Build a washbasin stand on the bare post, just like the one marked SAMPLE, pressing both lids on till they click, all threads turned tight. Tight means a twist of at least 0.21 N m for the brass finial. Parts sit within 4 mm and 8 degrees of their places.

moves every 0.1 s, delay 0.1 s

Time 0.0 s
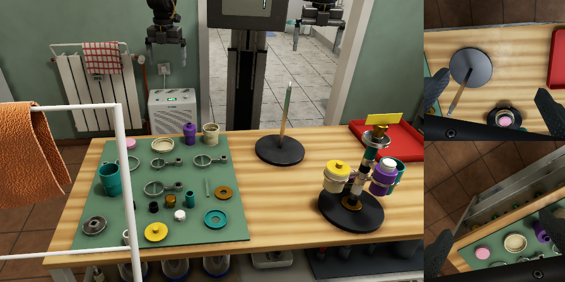C536 R459604514500600500598500480110e423519562 L580582487500600500598500480110e623501531

hold
R500497500 L500497500
R500490500e500491500 L500490500e500491500
R500481500e500482500 L500481500e500482500
R500473500e500474500 L500473501e500474501
R500472501e500473501 L500472501e499474501
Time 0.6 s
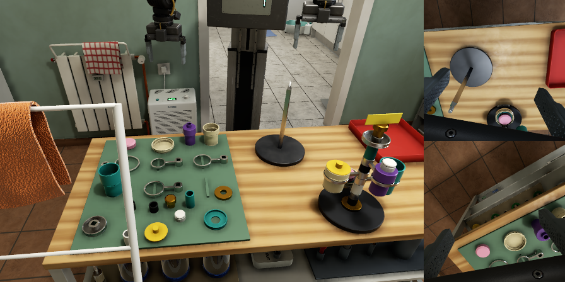C536 R459600514500600500598500480110e423516562 L580579487500600500598500480110e623498531

R500473501e500475501 L500473501e499475501
R500478500e500478500 L500478500e500478500
R500486500e500483498 L500486500e501482498
hold
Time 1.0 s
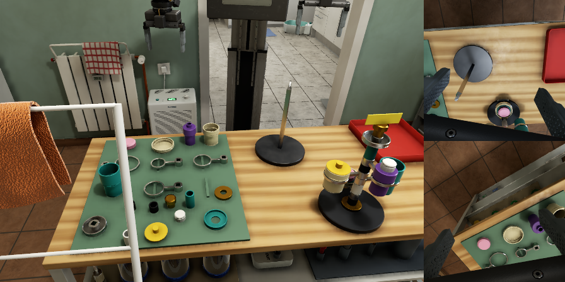C536 R459590515500600500598500480110e423507562 L580569487500600500598500480110e623488532

hold
hold
hold
hold
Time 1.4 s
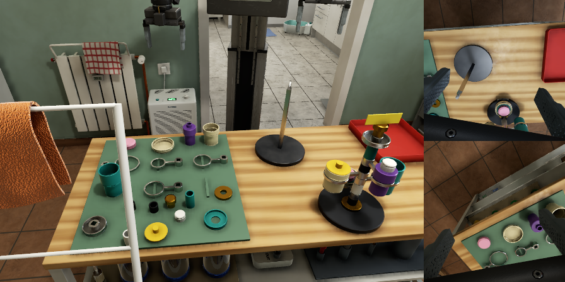C536 R459589515500600500598500480110e423504562 L580568487500600500598500480110e623486531

hold
L500499500 B500500492
B500500478
B500500461
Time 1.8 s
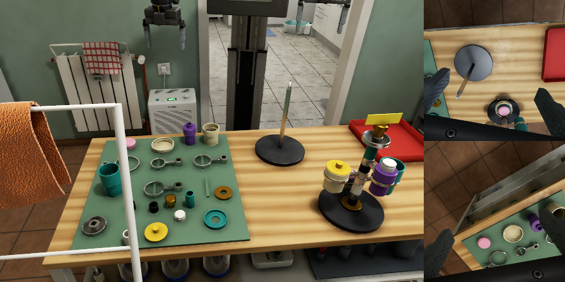C536 R459589515500600500598500480110e423504563 L580567487500600500598500480110e622486531

R497500501 L496499500 B500500447
R496500502 L495499501 B500500436
B500500428
B500500427
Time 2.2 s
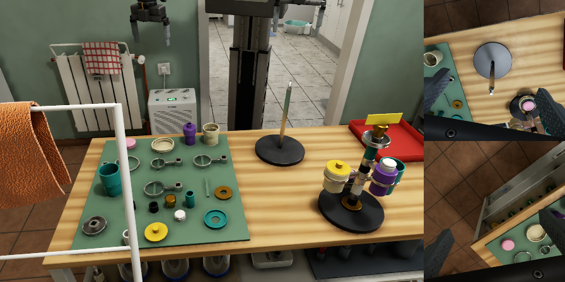C536 R442589528500600500594500466110e413504580 L557567483500600500594500466110e606486521

B500500432
B500500439
B500500452
B500500466
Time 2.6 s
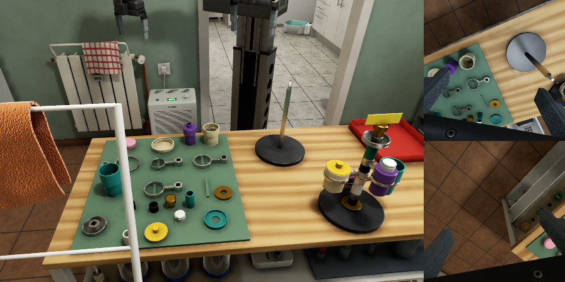C536 R422589550500600500586500448110e404504607 L526567484500600500586500449110e582486511

R501500499 L502500499 B500500483
R502500498 B504500495
L504500499 B513500501
L502501498 B524500502
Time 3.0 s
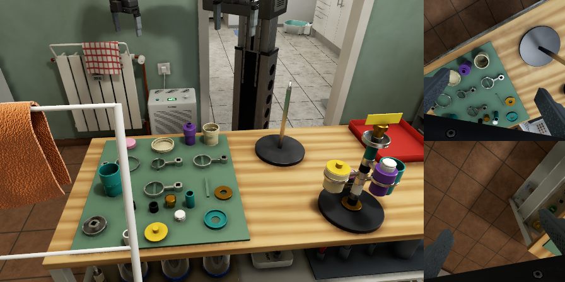C536 R416589558500600500582500443110e402504616 L516567485500600500582500443110e573486508

B534500501
B543500500
R497502497 B552500500
B559500500
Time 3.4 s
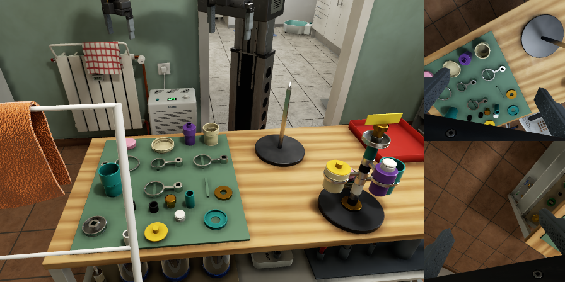C536 R411589549500600500582500443110e395504604 L512567476500600500582500443110e567486497

B563500500
B567500500
B568500501
B568500501
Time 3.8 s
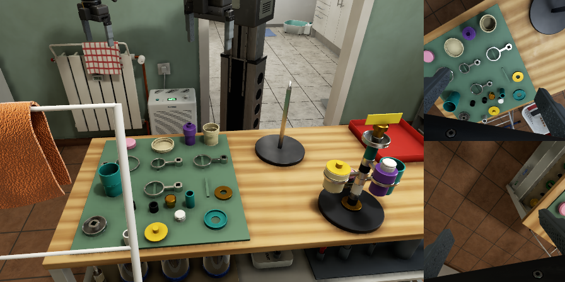C536 R395589526500600500582500443110e381504583 L495567453500600500582500443110e552486476

B564500500
B561500500
B555500500
B547500500
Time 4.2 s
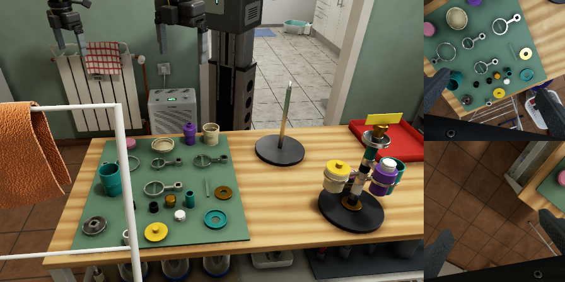C536 R379589503500600500582500443110e366504561 L480567430500600500582500443110e537486454

B538500500
B527500500
B517500500
B507500501
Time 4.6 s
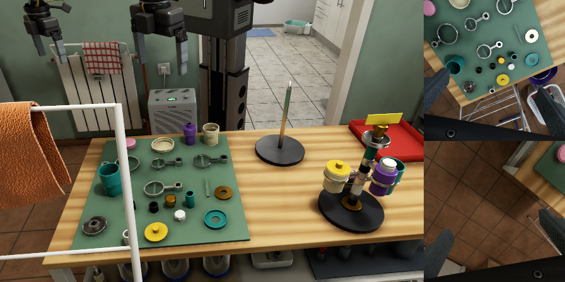C536 R370589489500600500582500443110e356504547 L470568416500600500582500443110e528486441

B500500506
B499500514
B500500524
R501500498 B500500534
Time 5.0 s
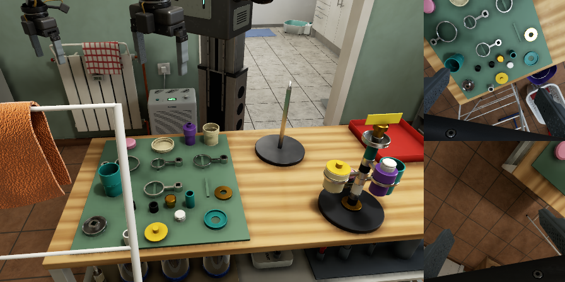C536 R371589487500600500583500444110e356504543 L472567415500600500583500445110e529486440

L501501497 B500500543
B500500550
R502499500 L503499501 B500500558
B500500564
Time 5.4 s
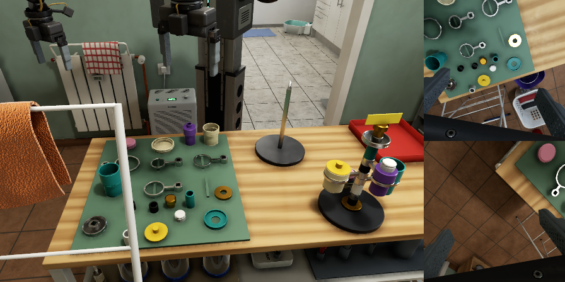C536 R379589474500600500588500453110e360504527 L487567413500600500588500453110e544486444

B500500571
B500500576
R501500499 B500500580
L501500500 B500500584
